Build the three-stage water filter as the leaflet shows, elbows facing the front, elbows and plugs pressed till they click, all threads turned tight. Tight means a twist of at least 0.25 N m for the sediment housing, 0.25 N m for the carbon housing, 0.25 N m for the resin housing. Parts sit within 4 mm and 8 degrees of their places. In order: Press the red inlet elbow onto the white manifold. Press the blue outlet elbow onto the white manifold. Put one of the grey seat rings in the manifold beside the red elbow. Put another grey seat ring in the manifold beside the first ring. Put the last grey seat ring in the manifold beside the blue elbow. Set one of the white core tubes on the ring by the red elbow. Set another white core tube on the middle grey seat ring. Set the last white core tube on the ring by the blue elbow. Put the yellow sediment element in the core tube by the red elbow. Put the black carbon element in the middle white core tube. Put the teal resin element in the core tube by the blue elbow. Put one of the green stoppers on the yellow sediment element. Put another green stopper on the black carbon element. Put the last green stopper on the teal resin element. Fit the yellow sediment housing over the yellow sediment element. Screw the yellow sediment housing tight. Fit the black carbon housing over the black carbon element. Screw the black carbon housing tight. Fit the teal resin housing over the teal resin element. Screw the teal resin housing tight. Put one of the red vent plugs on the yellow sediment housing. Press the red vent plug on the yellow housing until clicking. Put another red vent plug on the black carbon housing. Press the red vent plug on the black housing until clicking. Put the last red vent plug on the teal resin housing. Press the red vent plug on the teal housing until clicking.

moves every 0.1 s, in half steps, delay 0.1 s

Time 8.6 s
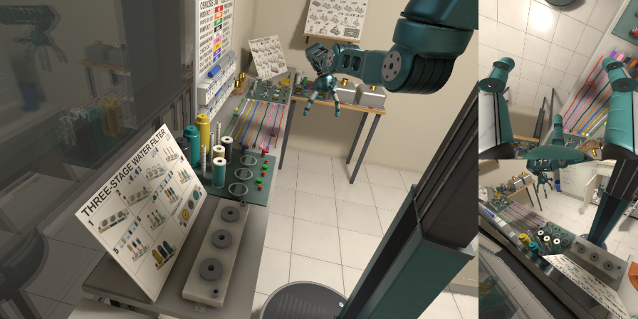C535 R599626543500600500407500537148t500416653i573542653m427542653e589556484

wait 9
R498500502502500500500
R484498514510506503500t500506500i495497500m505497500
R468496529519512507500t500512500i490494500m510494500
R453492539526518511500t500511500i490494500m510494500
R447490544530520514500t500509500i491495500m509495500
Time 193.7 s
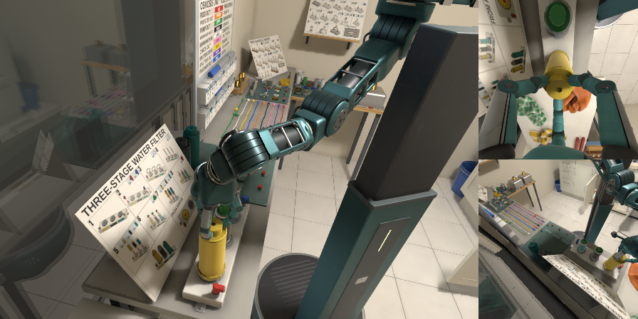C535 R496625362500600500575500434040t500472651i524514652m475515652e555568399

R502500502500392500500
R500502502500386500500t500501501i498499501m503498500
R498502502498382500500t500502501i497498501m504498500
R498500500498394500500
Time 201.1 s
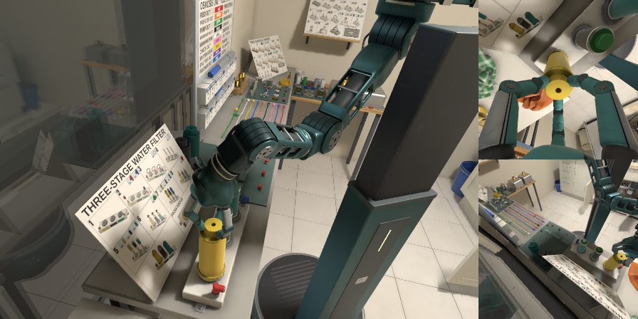C535 R496626362501600500600499500034t500475651i522513652m478513651e559585408

R502498498500602502500t500501499i497498499m503498499
R500498498502590502500t500498500i502501500m499501500
R500498498502568500500t500497500i502501500m498501500
Rt500497500i502501500m498501500
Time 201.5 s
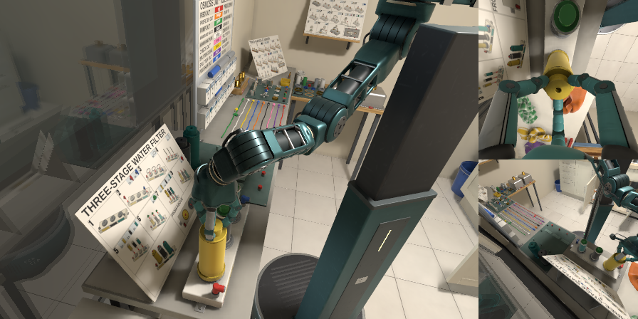C535 R496626362500600500578500437038t500473651i524514652m476514652e556572400

R500500500500490500500t500497500i502501500m497502500
R500500500500444500500t500497500i502501500
R502500502500412500500i502501500
R502500502500396500500i502501500
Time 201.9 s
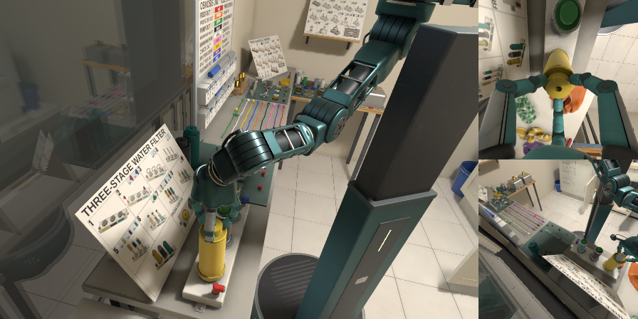C535 R496626361500600500587499450044t500470651i527515652m474515652e556572400

R500500502500388500500t500500501i498499500m501500501
R498500502500384500500t500502501i496498500m503499501
R498500502500390502500t500503501
R498500502500432502500t500504500i496498500m504498500
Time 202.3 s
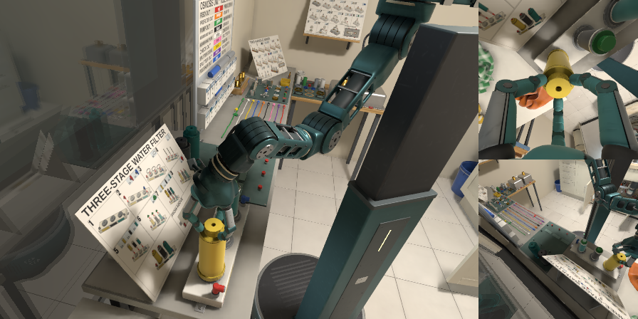C535 R496626362501600500596499526043t500470652i525515652m474515652e559585409

R500500502500484500500t500501500i499499500m501499500
R502500500500546500500t500504498i492496497m507496497
R502502500500590500500t500505498i492495496m508495496
R500500498500614500500t500508497i490494496m510494496
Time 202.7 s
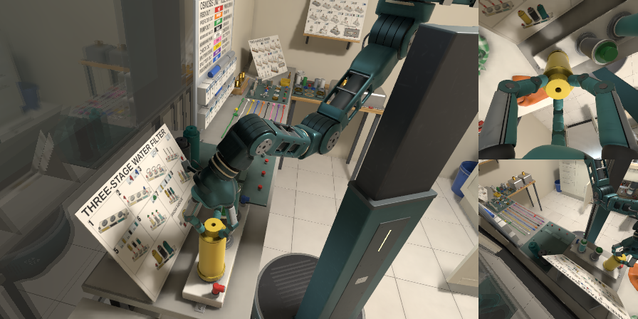C535 R496626362500600500597500525037t500472652i523513652m477513652e559587411

R500500498500616500500t500506499i493496498m507496498
R500500500500604502500t500502500i498499500m502499500
R500500500502592502500t500499500i501500500m499501500
R500500500502576500500t500498500i501501500m498501500
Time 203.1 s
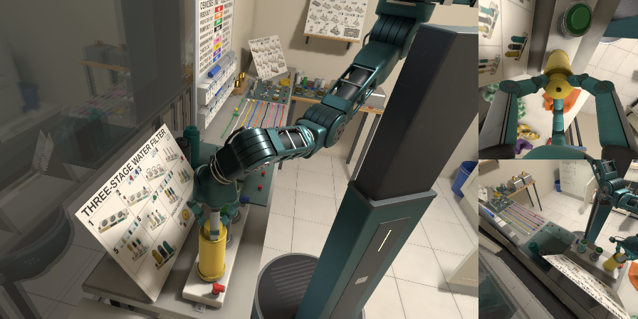C535 R496626362500600499588500452037t500472652i523513652m477513652e557577402

R500500500502542500500t500497500i502501500m498501500
R500500500500502500500t500497500i502501500m498501500
R500500500500456500500i502501500m498501500
R502500500500422500500m498501500
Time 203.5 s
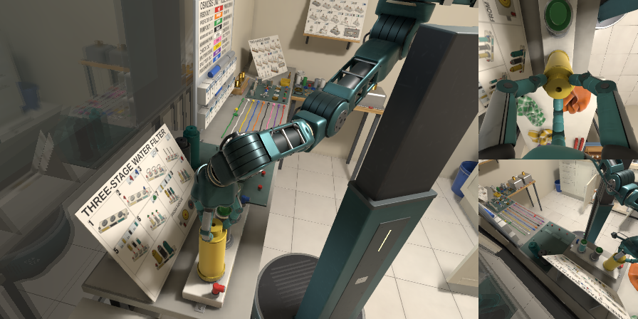C535 R496626362500600500576500435043t500469652i525515652m475514652e554567398

R502500502500398500500i502501500m498501500
R500500502500388500500i499500500m500500501
R498500502500384500500t500504500i496498500m504498500
R498500502500384500500
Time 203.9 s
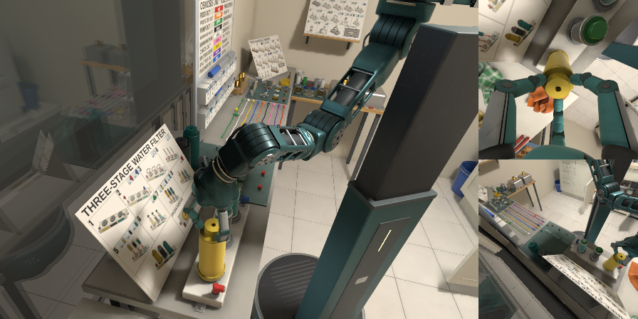C535 R497626362500600500600500490046t500468652i527515652m473515652e559582406

R498500502498418500500t500504500i496498500m504498500
R498500500498468500500t500501500i497499499m502499499
R500500500500530500500t500511495i484491492m516491492
R502502500502580500500t500519491i475485485m526485485
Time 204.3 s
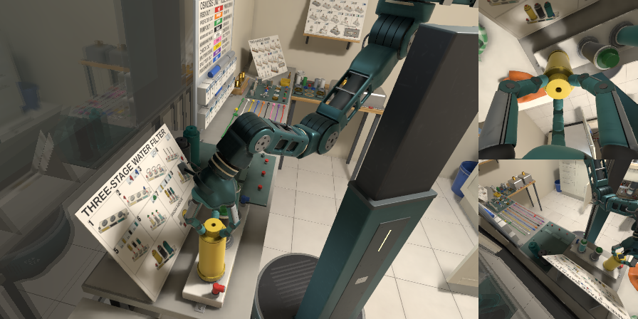C535 R496626362500600500590500543038t500473652i524514652m476514653e559588412

R500500500500608500500t500515494i480488490m522488489
R500500500500616500500m520488490
R500498500500608502500t500506498i491495497m509495497
R500498500500594502500t500499500i500500501m499500500
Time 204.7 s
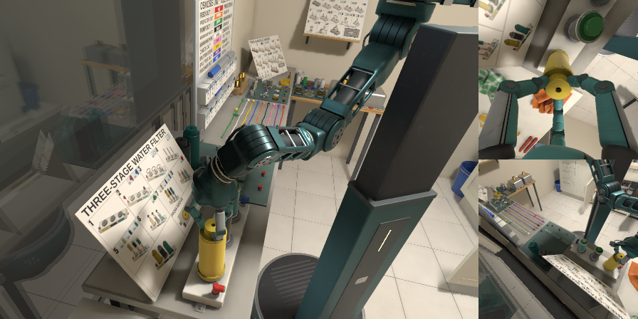C535 R496626362500600500596500471034t500475651i522513651m477513652e559581405

R500500498500582500500t500499500i501501500m499501500
R500500500500554500500t500498500i501501500m499501500
R500500500500516500500t500498500i502501500m498501500
R502502500500468500500t500497500
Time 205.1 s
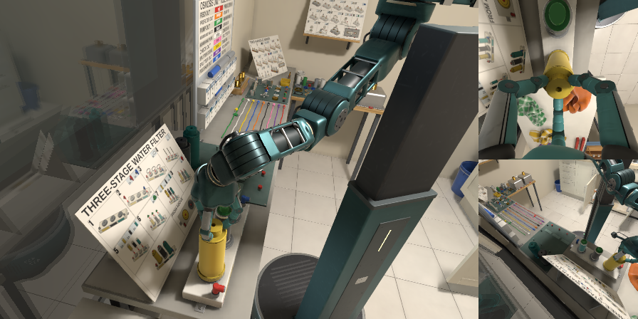C535 R496626362500600500572500430039t500472651i524514652m476514652e554566398

R502500500500428500500t500498500i502501500
R502502502500404500500i501501499
R500500502500392500500t500499500i502501500m498501500
R498500502500386500500t500503501i497498501m504498500
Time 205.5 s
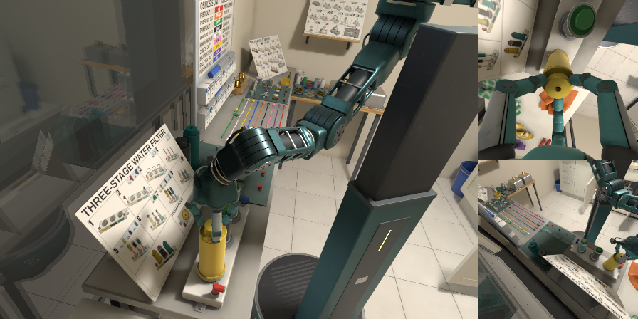C535 R497626362500600500597500474043t500470651i526515652m474515652e558578403

R498500502500384500500t500503501i498499501
R498500500500404500500t500503501i497498501
Rt500503499i495497498m504498498
R500500500498510500500t500514494i481489490m517490491
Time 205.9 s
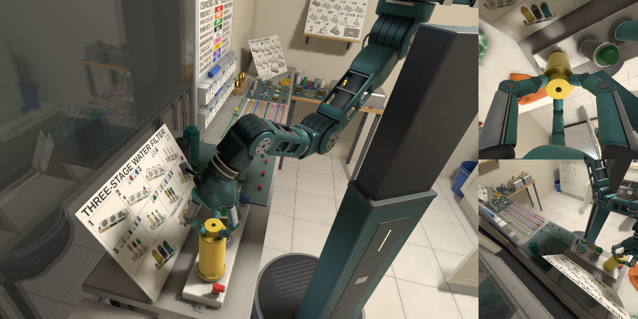C535 R496626362500600501590500544039t500472653i525514653m477513652e559587411

R500500500500568500500t500522489i471483482m527484483
R502500500500602500500m527484484
R502498500500616500500t500523488i469482480m530482480
R502498498500614502500t500513494i482489491m518490491
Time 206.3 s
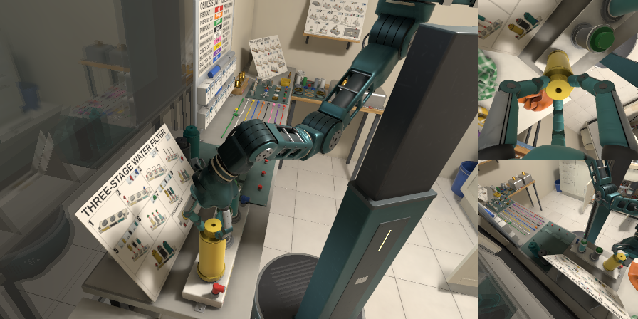C535 R496626362501600500600499498034t500475651i522513651m478513651e559585408

R502498498502604502500t500501500i498499500m502499500
R502498498502592500500t500499500i501501500m499500500
R500498498502562500500t500498500i501501500m499501500
R500498500502524500500t500498500i501501500m498501500
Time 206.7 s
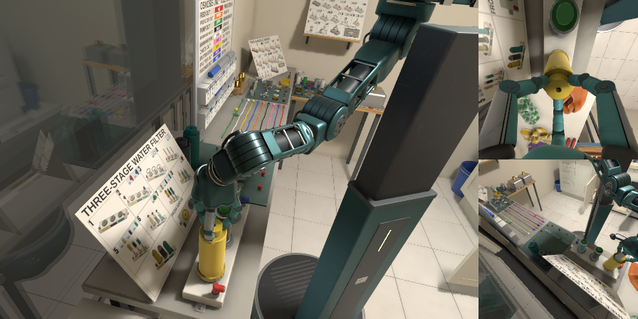C535 R496626362500600499576499435038t500473651i524514652m477513651e555571400

R502500500502474500500t500498500i501501500m498501500
R502500500500434500500t500498500i501501499m498501500
R502500502500406500500
R501500504500392500500
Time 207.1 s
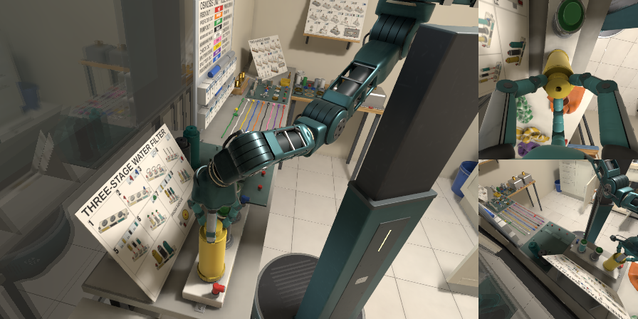C535 R496626361500600500589500455042t500470651i526515652m475514651e556573400

R501500504500386500500t500502501i498499501m502499501
R498500502500384500500
R498500500500402502500t500503501
R498500500498446502500t500501500
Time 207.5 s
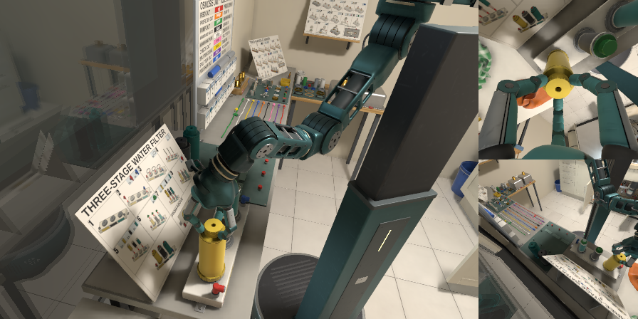C535 R496626362500600500595500532040t500472652i525514652m476514652e560586409

R500500502500502500500t500509497i488493495m512493495
R502500502500562498500t500519492i475486487m524486487
R502502500500600498500t500523489i471483483m530483482
R500500500500616500500t500519492i477487488m524486487
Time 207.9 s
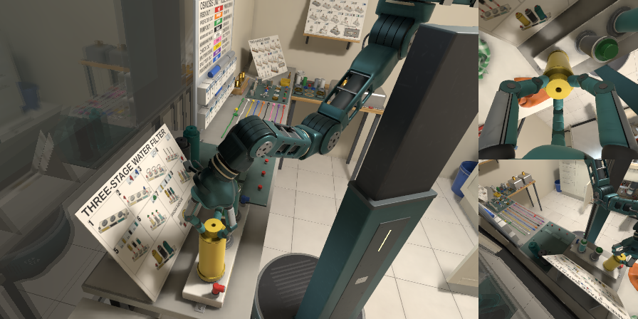C535 R496626362500600500596500529035t500474652i522513651m478513652e560587410

R502500500500614502500t500511495i486492493m514492493
R502500500502602502500t500501499i497499499m502499499
R502500500500590500500t500499500i501500500m499501500
R500500500500568500500t500498500i501501500m499501500
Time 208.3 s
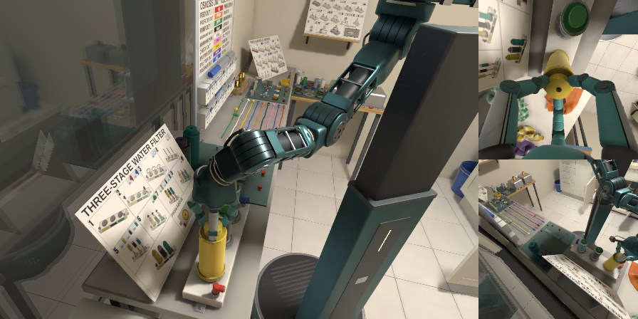C535 R496626362500600500585500447036t500474652i523513651m477513652e557575402

R500500500500536500500t500498500i502501500m498501500
Rt500498500i502501500m498501500
Rt500496500i503502500m497502500
Rt500497500
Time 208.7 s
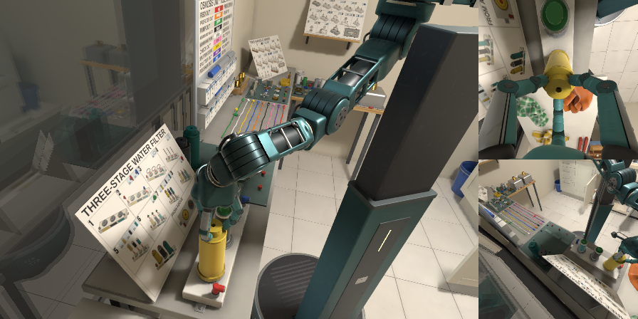C535 R496626362500600500570500429041t500471652i525514652m475514652e554565398

R500500500500498500500m498501500
R500500500500494500500t500499500m498501500
R500500500500472500500i501501501
R502500500500438500500t500499501
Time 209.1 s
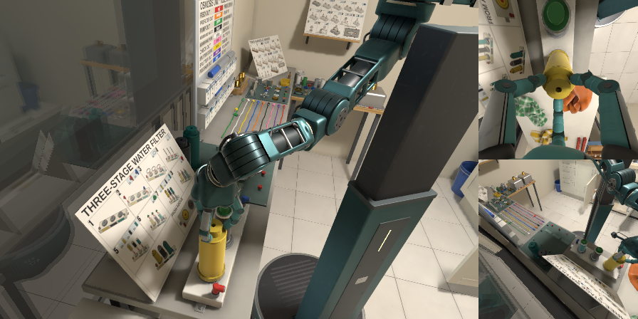C535 R496626362500600500573500431047t500468652i527516652m473516652e554566398

R502500502500410500500
R500500502500394500500
R500500502500388500500t500503500i497498500m502499500
R498500502500384500500t500506500i495497500m504498501
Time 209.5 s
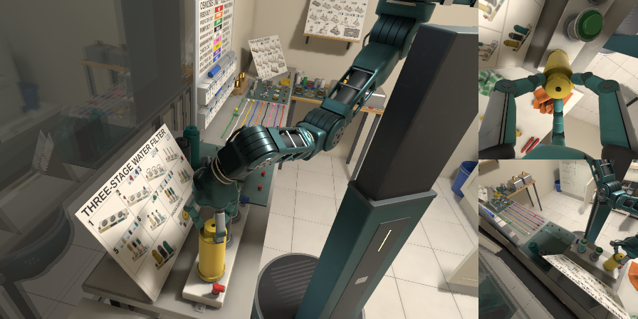C535 R497626362500600500599500488049t500467653i528516653m472516652e559580405

R498500502500394502500
R498500500498436502500t500505500i496498500m504498500
R500500500500492500500t500506498i492495497m508495497
R502500500500552498500t500515493i480488490m519489490
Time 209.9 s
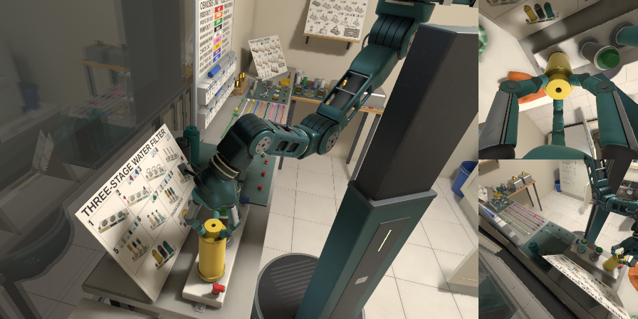C535 R496626362499600500590500544040t500473653i525514653m475514653e559588412

R502500500500594498500t500517492i478487488m521488489
R502500500500614500500t500514494i481489491m517490492
R502500500502616502500t500510496i486492494m512493495
R500498500502604502500t500503499i496498499m503498499
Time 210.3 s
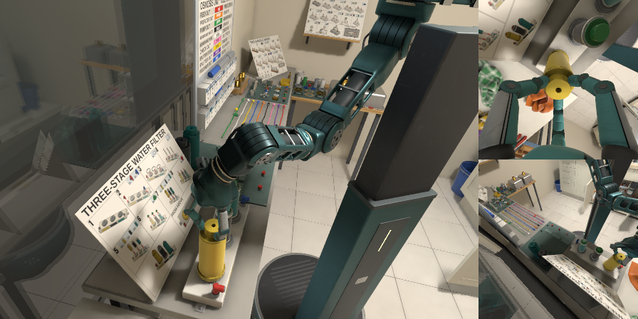C535 R496627362500600500599500483035t500475652i523513652m478513652e559583407

R500498498500592500500t500499500i501500500m499500500
R500498498500574500500t500498500i501501500m499501500
R500498500t500498500i501501500m498501500
R500500502502494500500t500498500i502501500m498501500
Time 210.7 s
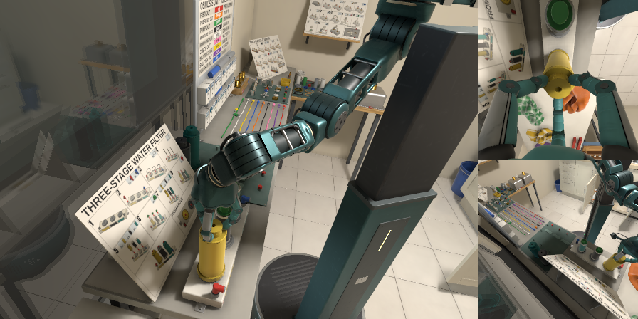C535 R496626362500600500572500431039t500472652i525514653m476514652e555568399

R502502502500448500500t500497500i503502500m497502500
R502500502500418500500
R502500502500400500500t500498500
R500498502500390500500t500501501i498499500m501500501
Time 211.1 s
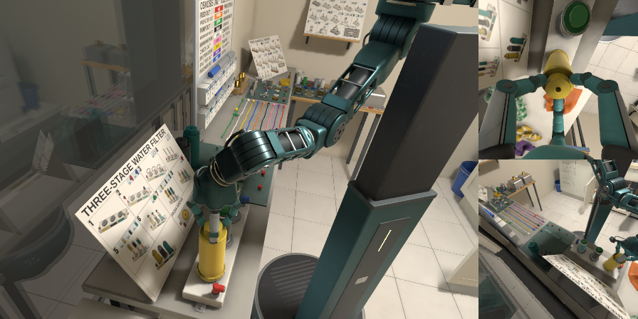C535 R497626362500600500593500464045t500469652i528516653m474515652e557576402

R498500502500384500500t500504501i495497500m503498501
R498500502500386500500t500504500
R498500500500424502500t500502499i498499499m502499499
R500500500500474500500t500511496i487492494m514492494
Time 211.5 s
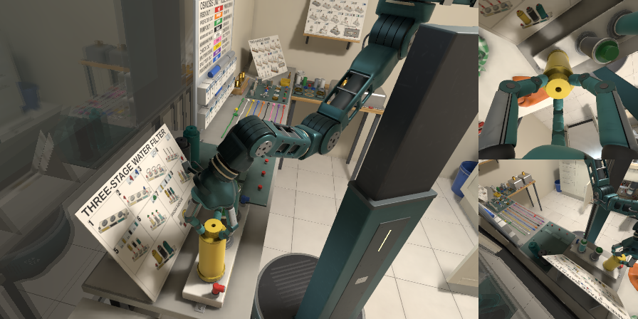C535 R496626362500600500592500540039t500472653i524514653m476514653e559587410

R500500500500534500500t500520491i476486487m525486486
R502502500500584500500t500520491i476486487
R502500500500612500500
R502500500500618500500t500517493i479488489m521488489
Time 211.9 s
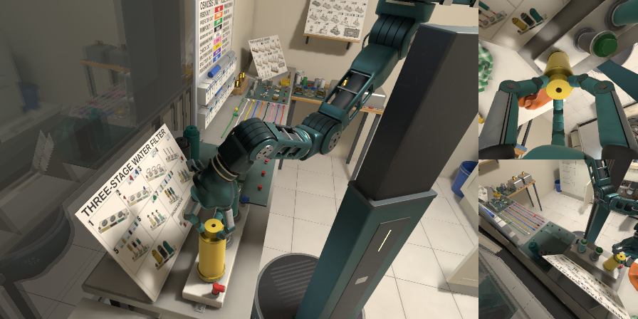C535 R496627362500600500600500509034t500474652i522513651m478513651e560586409

R502500500500608500500t500507497i491495496m509495496
R502500498502594502500t500499500i501500500m499500500
R502500498502582500500t500499500
R502500500502548500500t500498500i501501500m499501500
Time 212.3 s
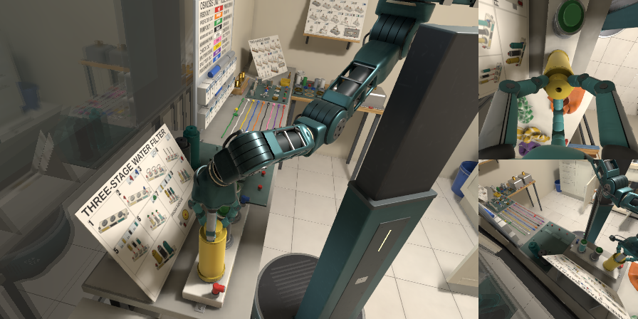C535 R496627362500600500581500441037t500473652i523513652m477513652e556573401

R500500500500508500500t500498500i501501500m498501500
R500500500500462500500t500497500i502501500m497502500
R502500500500428500500i502501500
R502500502500404500500t500499500i502501500
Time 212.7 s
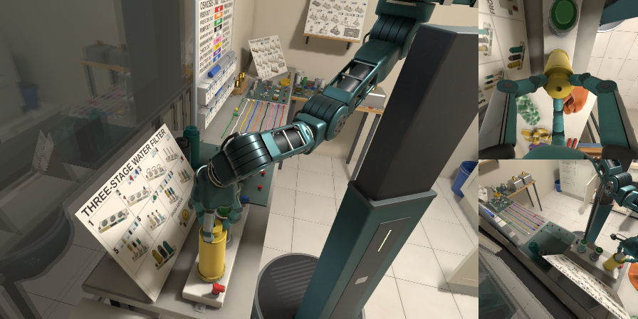C535 R496627361500600500583500444043t500470652i525515652m475515652e555570399

R500500502500392500500m499501500
R498500502500384500500t500504501i497498501m503498501
R498500502500382500500i497498501m503498501
R498500502498408502500t500504500
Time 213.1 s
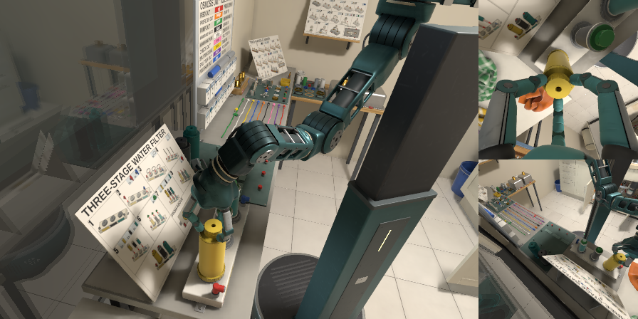C535 R497627361501600500599499517042t500471652i526515652m475515652e559584408

Rt500505498i494497498m505497498
R500500502500518500500t500515494i481489491m518489491
R502502500502572498500t500520491i474485485m526485485
R502500500500606498500i476486486
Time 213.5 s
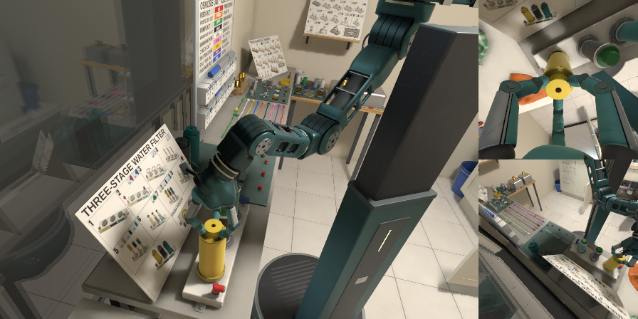C535 R496627362500600500594500534035t500475652i522513652m477513652e560588412

R502500498500618500500t500519491
R500500498502612500500t500510496i488493494m513492494
R500500498502598500500t500499500i500500501m500500501
R500500498500588500500i501500500m499501500
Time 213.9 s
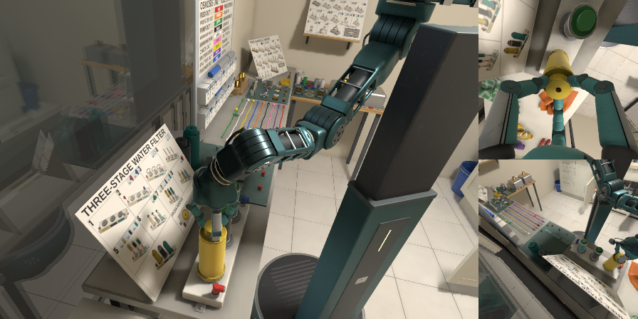C535 R496627362500600500591500458035t500475651i522513652m477513652e558578403

R500500500500558500500t500498500i501501500m499501500
R500500500502522500500t500498500i501501499m498501499
R502500500502474500500t500497500i502501500m498501500
R502500500500436500500t500497500i503502500m497502500
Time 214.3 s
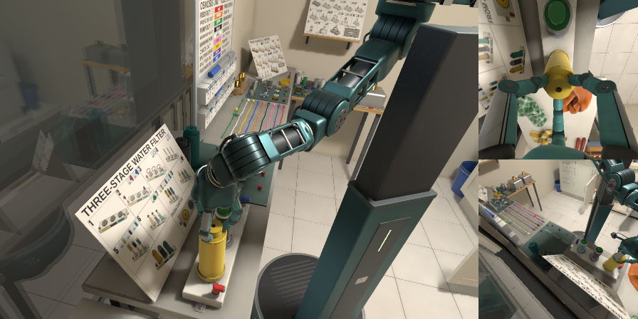C535 R496627362500600500573500432040t500472652i525514652m475514652e554566398

R502502502500410500500
R500500502500396500500t500498500
R500500502500386500500t500502501i497498500m503498500
R499500504500382500500t500503501
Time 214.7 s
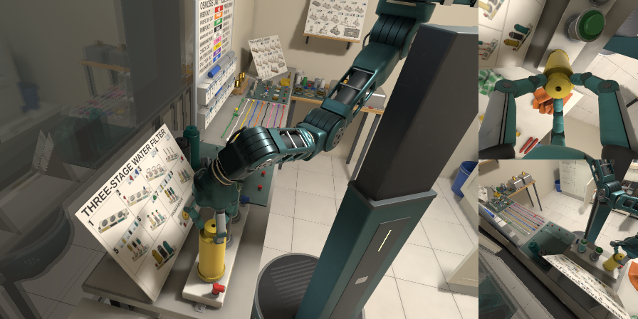C535 R497627361500600500600500490046t500469652i527516652m473516652e559581405

R498500502500398500500
R498500502500442500500t500501500
R500500500500498500500t500512495i485491493m515492493
R502500500500556500500t500522490i473484485m527485485
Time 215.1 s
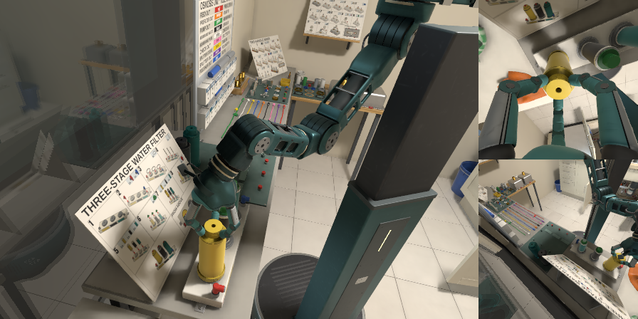C535 R496627362500600500589500545039t500472652i524514652m476514652e559588412

R502500500500596500500t500519491i476486487m525486486
R502500498500616500500t500519491i475486486m525485486
R502498498500616500500t500513495i483490492m517490492
R502498498500604502500t500503499i496498498m504498498
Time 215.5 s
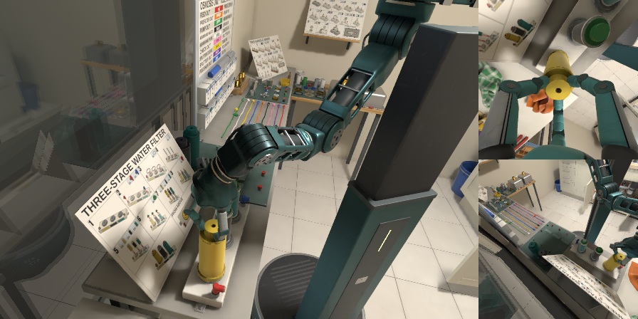C535 R496627362501600500598499481034t500475651i522513651m478513651e559583406

R500498498502592502500t500499500i501500500m499500500
R500498498502570500500t500498500i501501500m499501500
Rt500498500i501501500m498501500
R500500498500490500500t500498500i501501500m498501500
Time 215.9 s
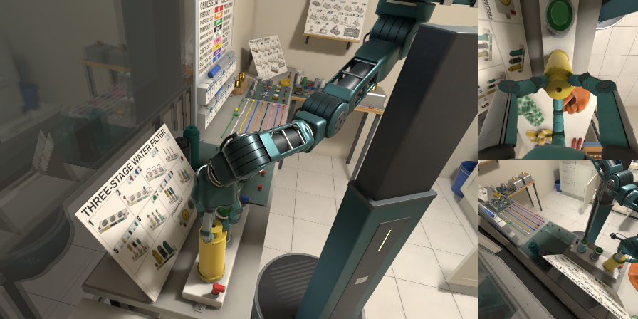C535 R496627362500600500573499432039t500473652i525514652m476514651e555568399

R502500500500446500500t500498500i501501500m498501500
R502500502500418500500i501500499
R503500504500400500500t500499500
R500500502500390502500t500500501i499500501m500500501
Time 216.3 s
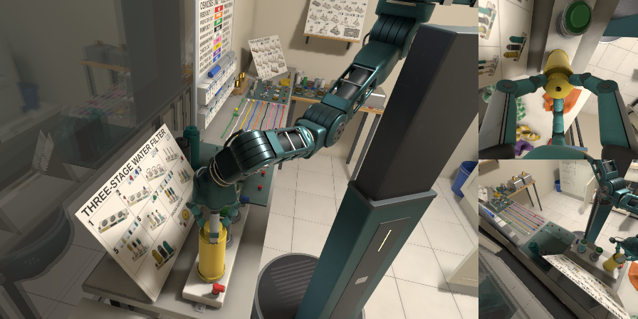C535 R496627361501600500594499465043t500470652i526515651m474515651e557576402

R498500502500384502500t500503501i498499501m502499501
R498500502500388500500
R498500502500428500500t500504500i496498500m503498500
R500500500500478500500t500509497i489493496m511494496
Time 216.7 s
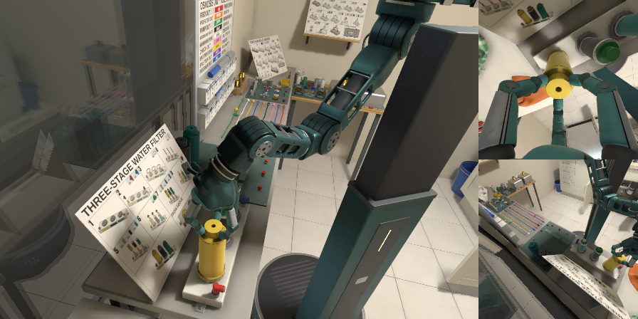C535 R496627362500600500591500541040t500472653i525514652m476514652e560587411

R502500500500540500500t500519492i477487488m523486488
R502502500500588500500t500517492
R502500500500612500500i480488489m521488489
R502500500500616500500t500512495i483491492m517490492
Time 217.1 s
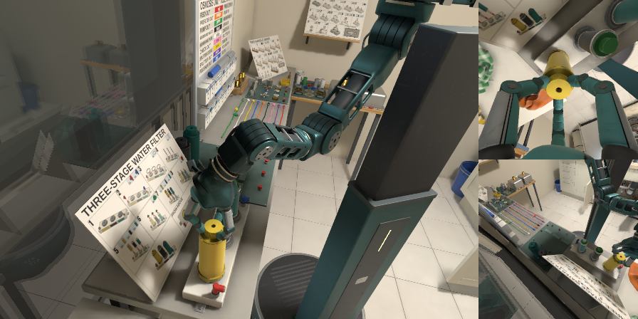C535 R496627362500600500600500508034t500475652i522513651m478513652e560586409

R502500500500608500500t500505498i493496497m507496497
R502500500502596502500t500499500i501500500m499500500
R502500500502580500500t500499500
R502500500502550500500t500498500i501501500m499501500
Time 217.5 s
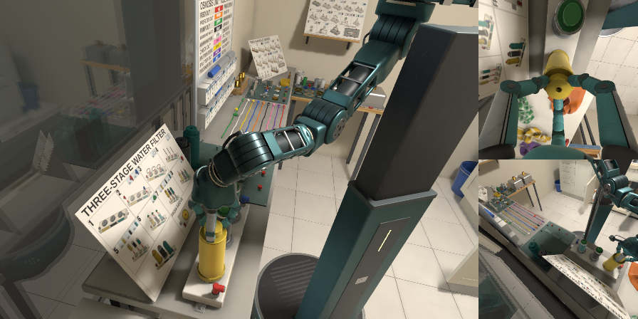C535 R496627362500600500580500440037t500474652i523514652m476514652e556573401

Rt500498500i502501500m498501500
Rt500495500i504502500m496502500
Rt500495500i505503500
Ri503502500
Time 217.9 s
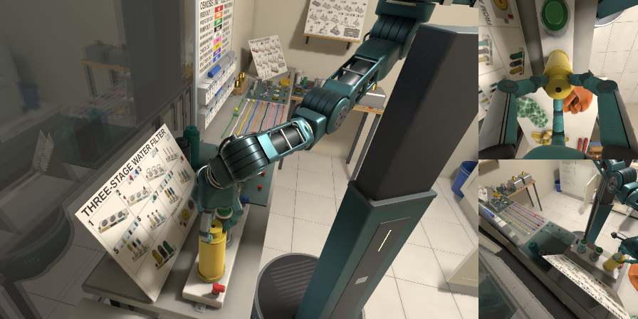C535 R496627362500600500571500429044t500470652i526515652m474515652e554565397

Rm498501500
R500500500500498500500
R500500500500494500500
R500500500500470500500
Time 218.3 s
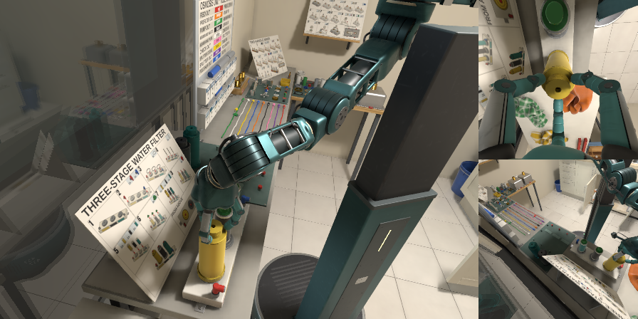C535 R496627362500600500571500430049t500467652i529516652m472516652e554565397

R500500500500438500500
R500500502498412500500
R500498502498396500500
R500500502500388500500t500502500i498499500m502499500
